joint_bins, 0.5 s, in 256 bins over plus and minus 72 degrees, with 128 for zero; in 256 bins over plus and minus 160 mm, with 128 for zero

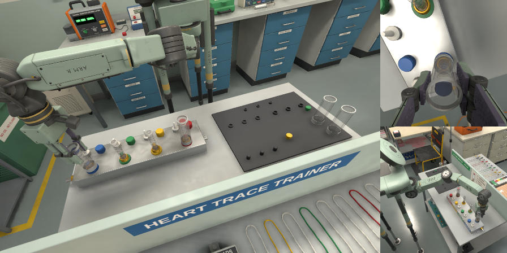R joints 16 113 97 62 67 95 -147, 647 -466 139, 0 0 -100, 94 -34 0, 35. Torso joints 606. Base. Camera 1040 -175 521, -69 11 -71, 26 96 -11

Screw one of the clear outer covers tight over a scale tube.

128 127 126 128 130 129 147 61 128 128 128 128
